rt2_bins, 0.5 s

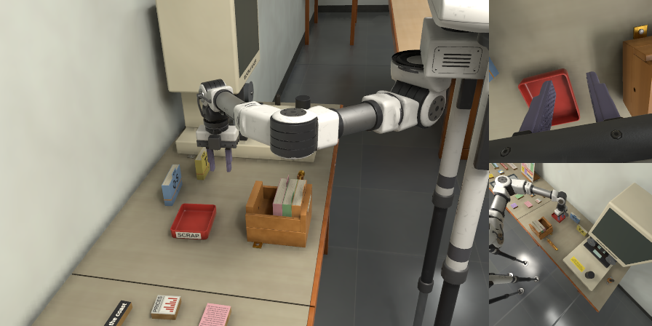R 744 5 143, 0 1 -100, -100 -7 0, 38. Base. Camera 343 1105 821, 25 -83 -50, -97 -25 -6

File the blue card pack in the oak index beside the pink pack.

0 213 102 118 129 128 134 168 128 128 128
